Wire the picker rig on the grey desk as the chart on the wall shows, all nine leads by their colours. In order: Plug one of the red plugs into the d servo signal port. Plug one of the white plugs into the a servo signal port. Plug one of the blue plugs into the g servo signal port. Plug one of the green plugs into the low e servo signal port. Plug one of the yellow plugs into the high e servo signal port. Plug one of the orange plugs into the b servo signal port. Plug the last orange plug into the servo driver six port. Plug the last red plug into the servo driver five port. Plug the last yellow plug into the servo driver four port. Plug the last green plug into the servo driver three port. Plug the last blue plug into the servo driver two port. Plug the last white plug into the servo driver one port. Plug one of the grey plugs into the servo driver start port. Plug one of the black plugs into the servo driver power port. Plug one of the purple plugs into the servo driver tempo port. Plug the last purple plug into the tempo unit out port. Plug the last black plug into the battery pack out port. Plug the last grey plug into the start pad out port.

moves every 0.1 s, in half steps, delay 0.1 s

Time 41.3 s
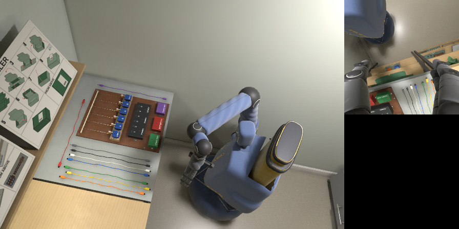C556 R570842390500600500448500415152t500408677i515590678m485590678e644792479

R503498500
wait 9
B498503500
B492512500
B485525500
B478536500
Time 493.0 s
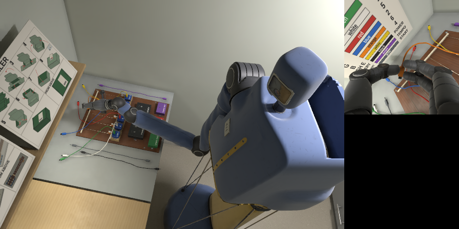C556 R418849489422556530561554558006t500485658i515512660m485514659e589845428

R569468520545462517500
R573470521546462518500
R579470524546464518500
R587472526546466518500
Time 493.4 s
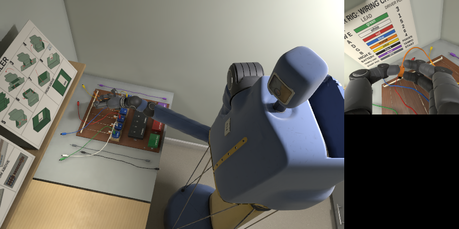C556 R433843493410538524537535586006t500485658i515512660m485514659e615845444

R596474529546470521500e639468588
R609476530546478524500e643460561
R619480531543490524500e637460520
R624488530541500524500
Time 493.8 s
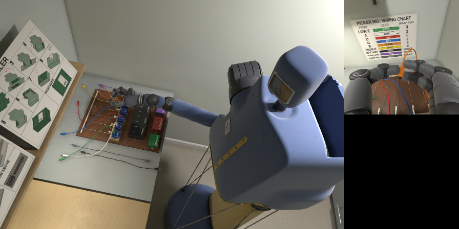C556 R454838500403518519520508598006t500485658i515512660m485514659e644837456

R624498528536506523500
R624508528532508519500
R623524526527510512500
R618542522523512508500
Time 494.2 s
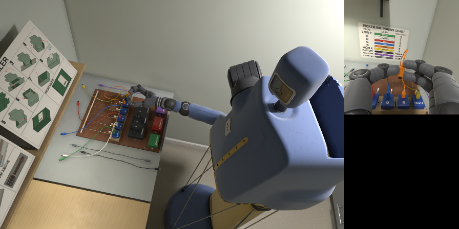C556 R480839506403502526525488596006t500485658i515512660m485514659e667829447

R585538514514510505500
R540518504507506504500
hold
hold
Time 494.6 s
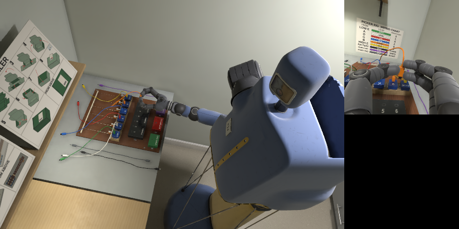C556 R491844508405498530530482594006t500485658i515512660m485514659e674825441

hold
hold
hold
R497500497
R496502496
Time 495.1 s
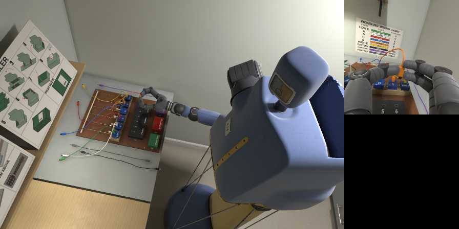C556 R491845508405497530530482594006t500485658i515512660m485514659e674825441

R497500497
hold
hold
R504504498
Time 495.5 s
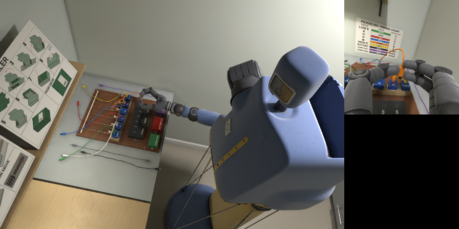C556 R491845508405497530530482594006t500485658i515512660m485514659e674826441

R527540503495502493500
R546578507494502486500e526482502
R530592509497496486500e514488529
R498584511499488486500
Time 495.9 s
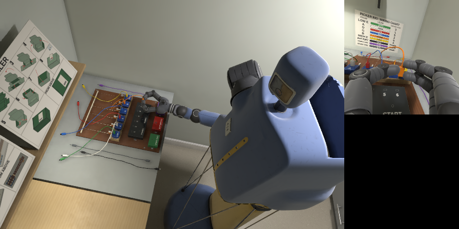C556 R497859509405505530529482594006t500485658i515512660m485514659e677823442

R471562511502484489500
R462536509504484490500
R469516504503488494500
R480502501503492497500
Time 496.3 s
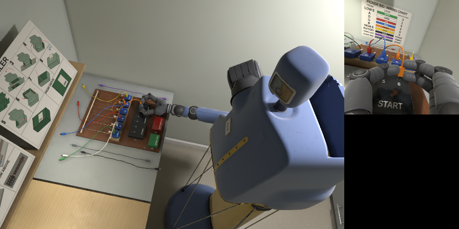C556 R490869512403510520518479596006t500485658i515512660m485514659e672825455

R491498498
hold
hold
hold
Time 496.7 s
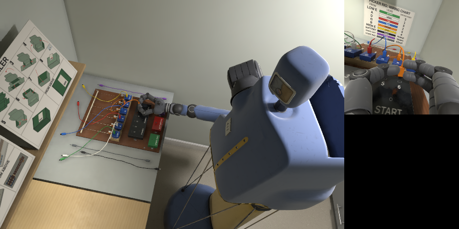C556 R489869511402511518516478596006t500485658i515512660m485514659e672825457

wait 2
R500500500
R500504500
R501506499
R503504500
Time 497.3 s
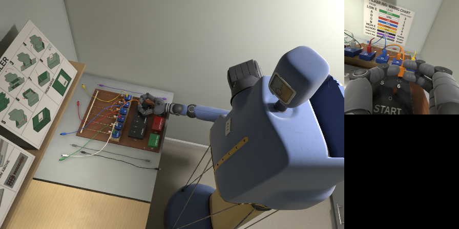C556 R489870512402511518516478596006t500485658i515512660m485514659e671825457

R501504501
R501504501
R501504499
R501504499
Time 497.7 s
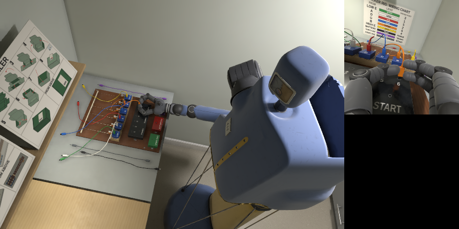C556 R490871512402511518516478596006t500485658i515512660m485514659e671825457

R500504497
R500504497
R501504499
R500504500
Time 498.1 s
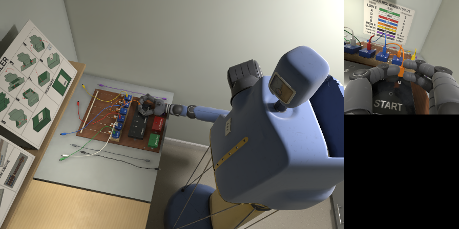C556 R490872512402511518516478596006t500485658i515512660m485514659e671825457

R500504500
R501498499
hold
hold
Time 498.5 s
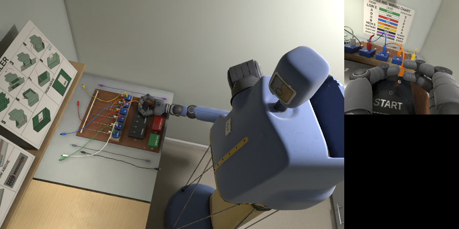C556 R490872512402511518516478596006t500485658i515512660m485514659e671825457

hold
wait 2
R496496499i500495498m500495498
R493496499t500506497i500494497m500494497
R493496499
